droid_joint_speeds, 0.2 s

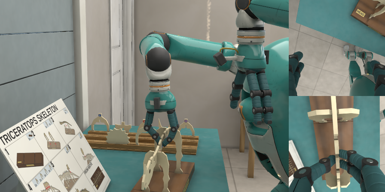R joints 123 37 -83 96 -76 82 110, 447 37 156, -5 3 -100, -89 44 6, 0, tips 0 -9 144, 12 8 146, -12 9 146. L joints 106 107 -46 134 -54 102 -30, 312 297 299, -1 -1 -100, 0 -100 1, 126, tips 0 75 145, 12 -74 147, -12 -74 147. Torso joints 393. Base. Camera 689 1082 485, -18 -97 -18, -98 18 0

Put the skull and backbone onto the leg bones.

[-0.01, -0.01, -0.01, 0.00, -0.01, -0.01, 0.00, 1.00, 0.000, -0.105, 0.068, 0.000, 0.080, 0.040, 0.000, 0.085, 0.045, 0.00, 0.00, 0.00, 0.00, 0.00, 0.00, 0.00, 0.00, 0.000, 0.000, 0.000, 0.000, 0.000, 0.000, 0.000, 0.000, 0.000, 0.000, 0.000, 0.000, 0.00]
